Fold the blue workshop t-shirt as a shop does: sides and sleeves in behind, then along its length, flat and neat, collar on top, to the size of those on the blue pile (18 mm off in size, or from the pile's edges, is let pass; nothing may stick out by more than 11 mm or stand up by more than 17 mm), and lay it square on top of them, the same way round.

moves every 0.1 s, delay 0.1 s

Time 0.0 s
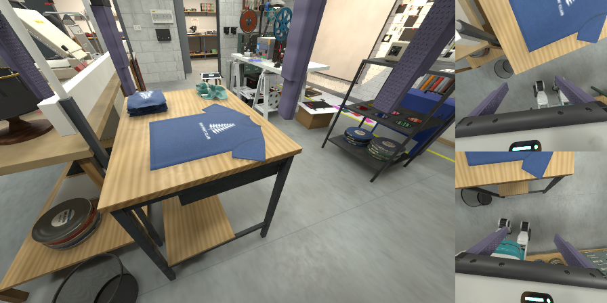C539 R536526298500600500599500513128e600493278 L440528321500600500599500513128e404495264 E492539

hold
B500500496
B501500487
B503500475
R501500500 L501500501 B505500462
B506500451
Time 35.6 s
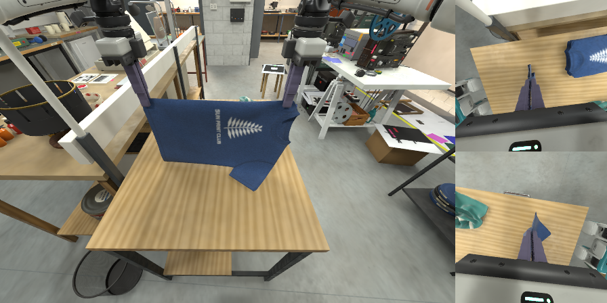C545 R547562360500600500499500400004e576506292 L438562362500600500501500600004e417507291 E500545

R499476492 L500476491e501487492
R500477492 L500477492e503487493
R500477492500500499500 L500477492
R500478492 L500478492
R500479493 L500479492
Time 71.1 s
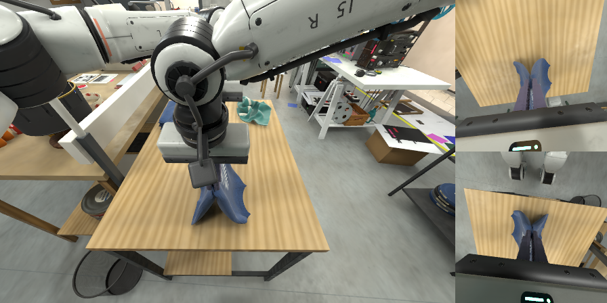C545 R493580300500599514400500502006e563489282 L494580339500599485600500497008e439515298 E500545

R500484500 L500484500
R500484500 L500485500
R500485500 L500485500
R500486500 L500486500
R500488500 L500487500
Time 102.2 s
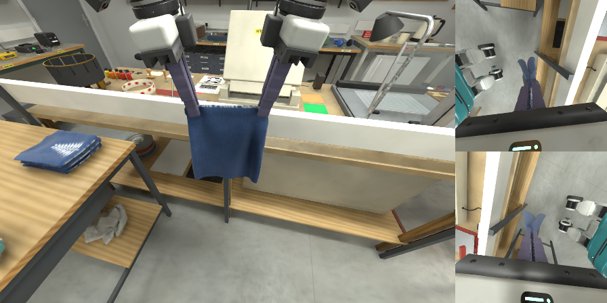C545 R521552329486599509499509400005e592505287 L483552329515599509500491600006e413491277 E500545

R501500500 L501500500 B502500513
R501500500 L501500500 B501500506
B503500506
B508500512
B515500521
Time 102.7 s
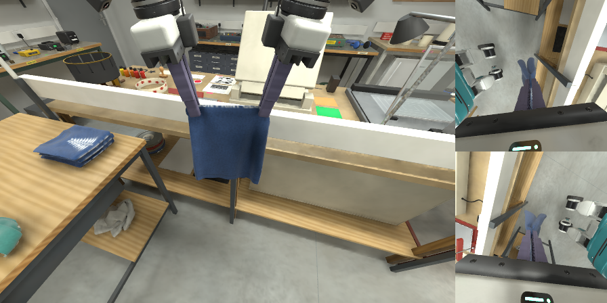C545 R521552329486599509499509400005e592505287 L483552330514599509500491600006e413491279 E500545

B521501531
R499500501 L499500501 B526501539
B531501546
R499500500 L499500500 B535502553
B539502559
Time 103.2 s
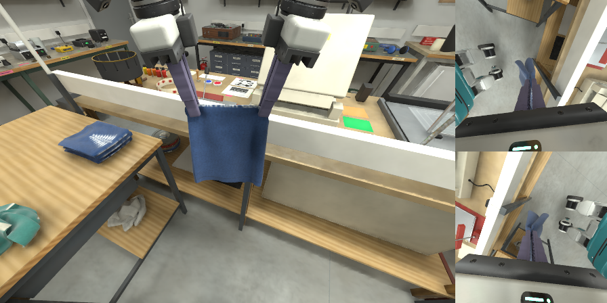C545 R521552329486599509499509400005e591505290 L483552329514599509500491600006e412491278 E500545

B543502565
L499500501 B546503570
R499500501 B549504573
B551504576
L499500500 B552504578
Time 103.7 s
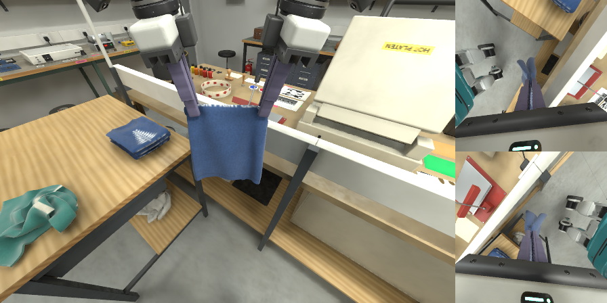C545 R521552329486599509499509400005e590505291 L483552330514599509500491600006e411491278 E500545

B552504579
B552504579
B552504579
B551503577
B549503574
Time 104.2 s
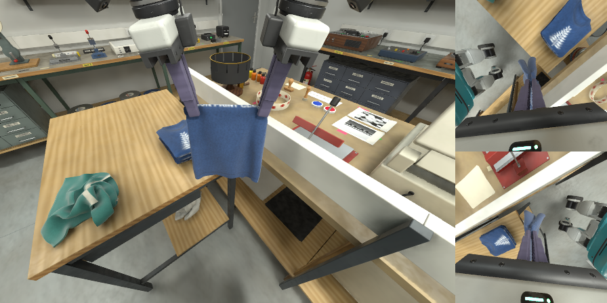C545 R521552329486599508499508400005e590505291 L483552329514599509500491600006e411491278 E500545

B546503570
B543503566
B540502560
B536502554
R501500499 B532502548
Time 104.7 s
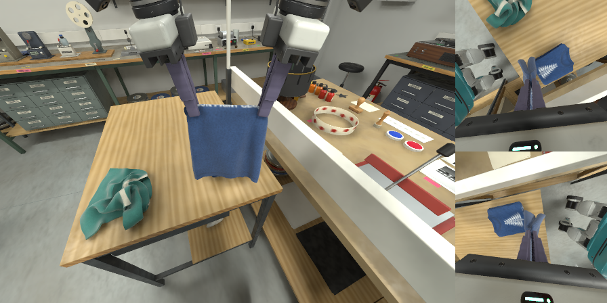C545 R521552329486599508499508400005e591505289 L483552329515599509500491600006e412491278 E500545

B527501540
B521500532
L502499499 B515500524
R501499499 B510500516
R501499499
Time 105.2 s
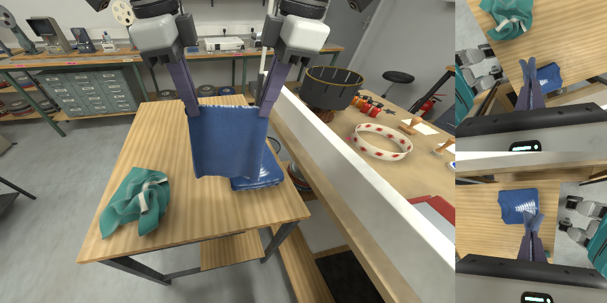C545 R521552329486599508499508400005e592505286 L483552329514599509500491600006e413491278 E500545

hold
hold
hold
hold
hold
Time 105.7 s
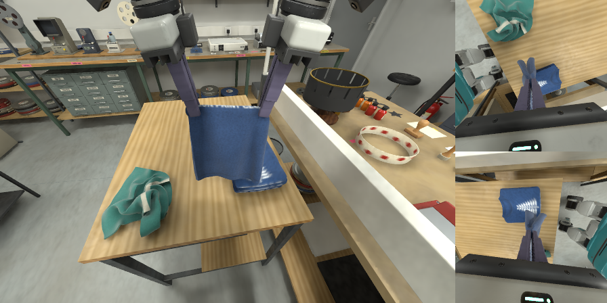C545 R521552329486599509499509400005e593505285 L483552329514599509500491600006e413491278 E500545

hold
hold
hold
hold
hold
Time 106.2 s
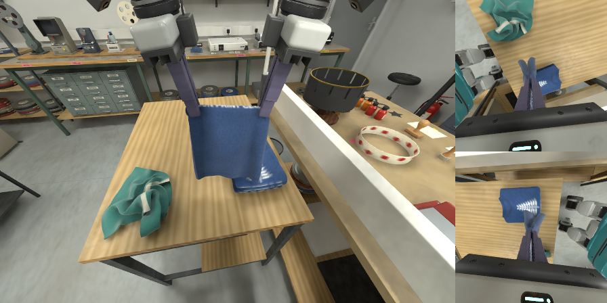C545 R521552329486599509499509400005e593505285 L483552329514599509500491600006e413491278 E500545

hold
hold
hold
hold
hold
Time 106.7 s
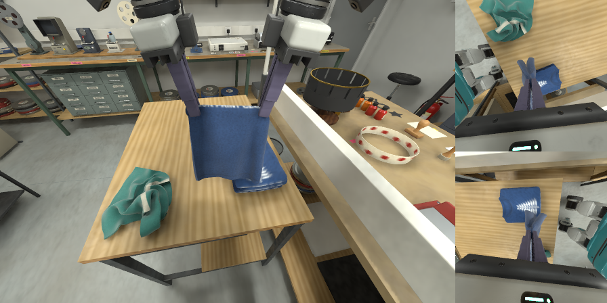C545 R521552329486599509499509400005e593505285 L483552329514599509500491600006e413491278 E500545

hold
hold
hold
hold
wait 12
R501500503501499500500 L501500502
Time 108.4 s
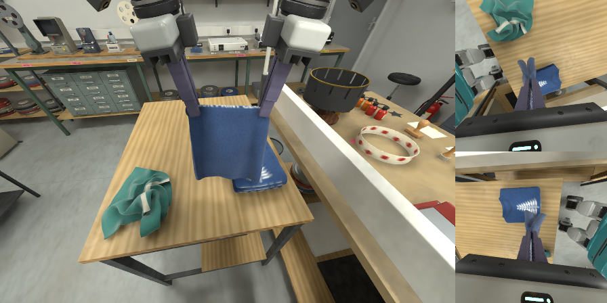C545 R521552329486599509499509400005e593505285 L483552329514599509500491600006e413491278 E500545

R502499505 L502499504501499500500
R502499507502499500500 L502499506502499501500
R502499507503499499500 L503499507502499500500
R503499508503499499500 L503499508502499500500
R503499510503499500500 L503499508503498500500
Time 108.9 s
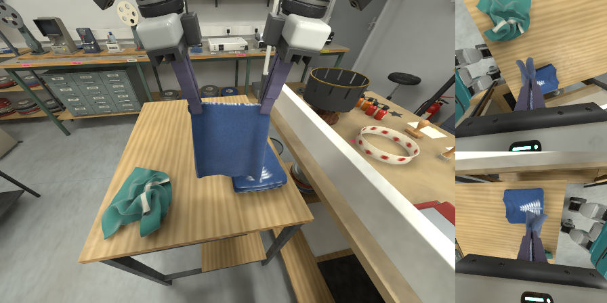C545 R523551333486598512501513401005e593505286 L484551333514598512499488599006e416491279 E500545

R504500510503499501500 L503499509503498500500
R504499511503499500500 L504499509503499500500
R504498512503498500500 L504499510504499500500
R504499512504498500500 L504499511504498500500
R504499513504499500500 L504498511504498500500
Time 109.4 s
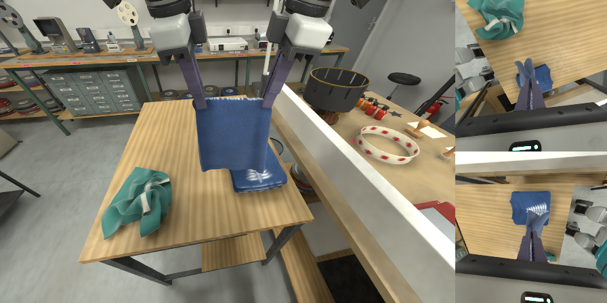C545 R525551339485597518503518402005e594506286 L487551338513597518497482598006e418490280 E500545

R505499513504499500500 L504499511504499500500
R504499513504498500500 L505499512504499500500
R504499514505498500500 L505499512504498500500
R505499515505498500500 L505498513505498500500
R505498515504499500500 L505498513505498500500
